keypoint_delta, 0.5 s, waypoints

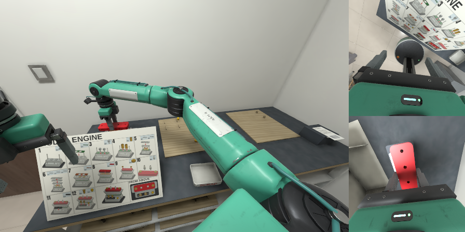R -335 395 511, -1 100 -1, -12 1 99, 49. L -293 240 146, 0 100 0, 85 0 53, 110. Base. Head -32 33. Camera 557, 0 55 84, 100 0 0

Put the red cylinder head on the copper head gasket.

R523507501500500512503498492 L500500500501500500501500500 B500500500
